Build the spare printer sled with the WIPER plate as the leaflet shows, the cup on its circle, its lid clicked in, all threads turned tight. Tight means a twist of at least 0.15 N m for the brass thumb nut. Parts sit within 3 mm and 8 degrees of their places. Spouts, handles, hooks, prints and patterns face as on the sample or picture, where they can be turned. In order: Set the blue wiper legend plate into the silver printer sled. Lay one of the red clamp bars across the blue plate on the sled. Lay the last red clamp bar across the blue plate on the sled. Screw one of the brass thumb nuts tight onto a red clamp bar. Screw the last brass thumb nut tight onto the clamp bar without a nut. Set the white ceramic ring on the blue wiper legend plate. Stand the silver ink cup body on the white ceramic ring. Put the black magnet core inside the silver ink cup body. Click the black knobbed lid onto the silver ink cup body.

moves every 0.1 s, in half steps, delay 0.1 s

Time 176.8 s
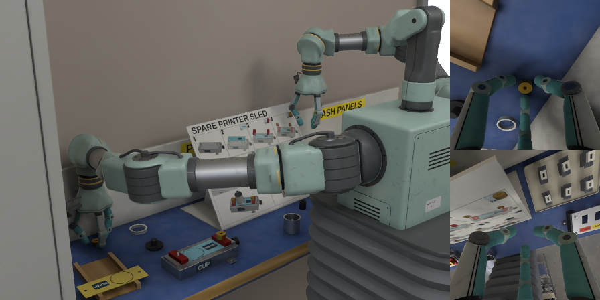C519 R565614650500600500599500483035t500475646i522512647m478513647e635553638 L417665559500600500400500498037t500527647i523487647m477487646e462600504

hold
hold
Lt500492500i492504500m507504500
Lt500498499i497501499m502501499
Lt500494498i491505497m508504497
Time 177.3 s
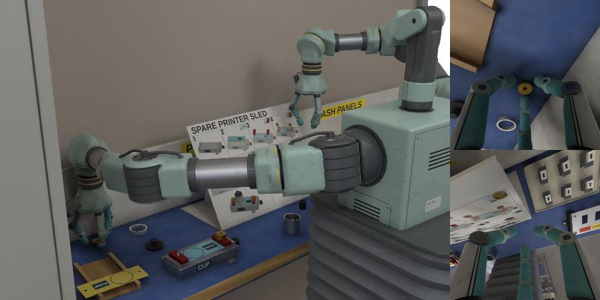C519 R565614650500600500599500483035t500475646i522512647m478513647e635553638 L417665559500600500400500498035t500525647i522487647m478487646e462600504

Lt500495500i496503500m504502500
Lt500497501i498502501m502501501
Lt500498501i498501501m501501502
Li499500500m500501500
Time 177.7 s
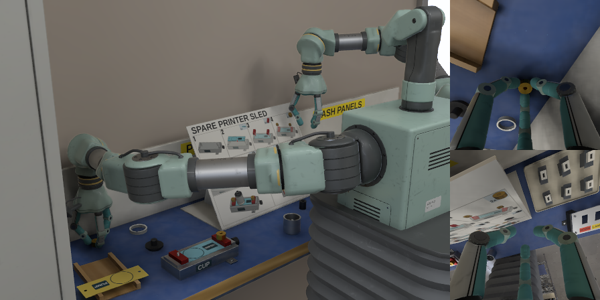C519 R565614650500600500599500483035t500475646i522512647m478513647e635553638 L417665559500600500400500498022t500519647i516491647m483490646e462600504

Lt500495498i493504497m506504497
Lt500491496i489506494m510506494
hold
L508486497500496500500m510505495
L514466494500492500500t500492496
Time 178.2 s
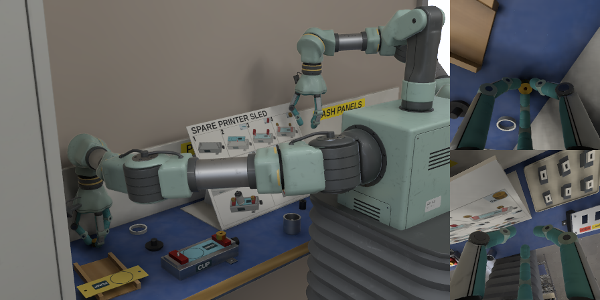C519 R565614650500600500599500483035t500475646i522512647m478513647e635553638 L417665559500600500400500498019t500518646i514492646m485491645e462600504

L534446481500478500500i491506495m510506495
L567434464500456500500i490506495
L599434444500432500500t500492496
L627440429500414500500t500491496i489506494m510507495
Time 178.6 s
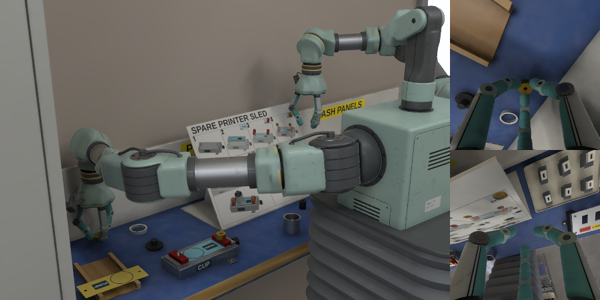C519 R565614650500600500599500483035t500475646i522512647m478513647e635553638 L420659557500600500401500490018t500518646i514492646m485491645e461598499

L640448420500404500500t500490495i488507493m512508493
L649456415499398497500t500489495i487508493m513508493
L652462415499396497500
L653468413499394497500
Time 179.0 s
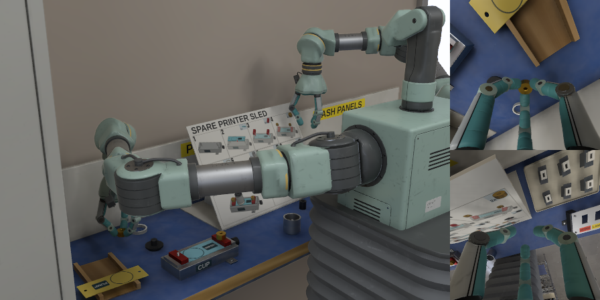C519 R565613650500600500599500483035t500475646i522512647m478513647e635553638 L439652547499600500415500448018t500517645i514492645m485491645e462596480

L649474415499396497500
L641482418499400497500
L622494429499414497500
L596512445499434497500
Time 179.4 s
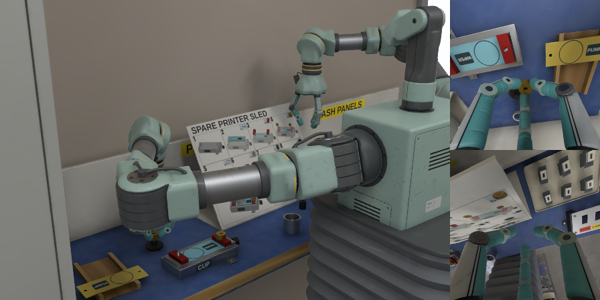C519 R565614650500600500599500483035t500475646i522512647m478513647e635553638 L460648534500600500453500412018t500517645i514492645m485491645e466595464

L564518465500456500500
L538516481
L520508492500488500500
hold
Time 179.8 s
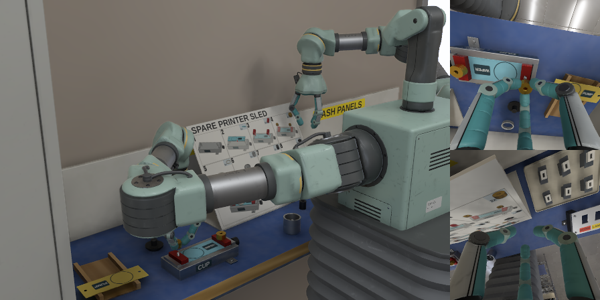C519 R565614650500600500599500483035t500475646i522512647m478513647e635553638 L472650528500600500480500402018t500517645i514492645m485491645e468595457

hold
hold
hold
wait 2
Li487507493m512509493
